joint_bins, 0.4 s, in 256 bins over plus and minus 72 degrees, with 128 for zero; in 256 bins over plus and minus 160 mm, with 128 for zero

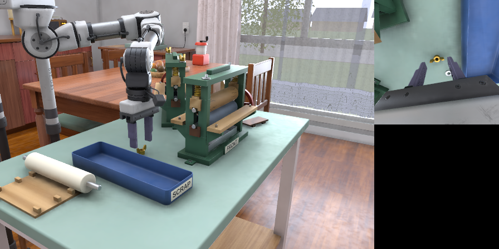R joints -42 99 99 122 -93 -77 -61, 632 -124 893, 0 0 -100, -31 -95 0, 52. Torso joints 663. Base. Camera 965 -887 1229, -24 91 -33, 97 26 1

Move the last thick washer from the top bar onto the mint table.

126 138 108 122 109 115 157 122 128 128 128 128
